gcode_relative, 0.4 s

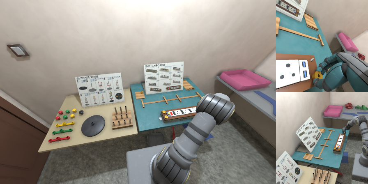R 359 -456 69, 1 1 -100, 64 -77 0, 16, tips 12 23 104, 20 52 105, 5 53 105. Base. Head -10 44. Camera 21 144 695, 71 -12 -69, -17 -98 0

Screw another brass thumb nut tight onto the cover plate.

G91 G1 X-0.1 Y0.7 Z1.1 A-0.1 B0.0 C8.3 S14.7
M100 (thumb) -2.2 -15.3 4.5
M100 (index) 1.8 9.3 3.1
M100 (middle) 0.8 9.0 3.7
